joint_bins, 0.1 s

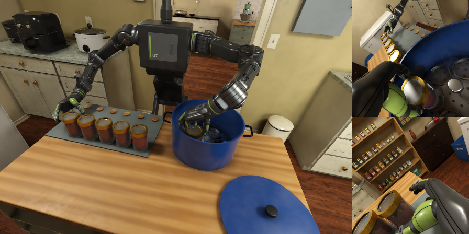R joints -20 55 -2 110 -13 -14 146, 489 -354 80, 69 65 -31, 68 -73 -2, 92, tips 15 -7 125, 24 100 125, 6 100 125, -9 40 66, -21 39 60. L joints 94 43 -100 64 133 -81 -86, 532 236 154, -1 1 -100, 21 98 0, 64, tips 16 -7 124, 24 -86 125, 5 -86 125, -11 -43 56, -22 -41 51. Torso joints 464. Base. Camera 1049 237 596, -79 -12 -60, -18 98 5

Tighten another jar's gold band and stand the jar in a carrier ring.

137 126 121 126 129 125 125 246 128 128 128 128 128 128 128 128 128 128 128 128 128 128 128 127 128 128 128 128 128 127 130 128 128 128 128 128 128 128 128 128 128 128 128 128 128 128 128 128 128 128
